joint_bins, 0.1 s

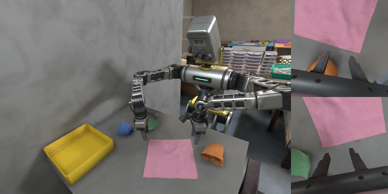R joints 93 23 -94 69 100 -87 -76, 534 -107 102, -6 9 -99, 85 53 0, 50. L joints 106 36 -110 116 95 -71 26, 388 105 88, 5 -6 -100, -78 -63 0, 50. Torso joints 331. Base. Camera 943 330 637, -63 -63 -45, -68 73 -8

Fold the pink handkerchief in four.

126 120 128 118 126 129 124 116 126 125 128 120 129 126 121 115 128 128 128 128
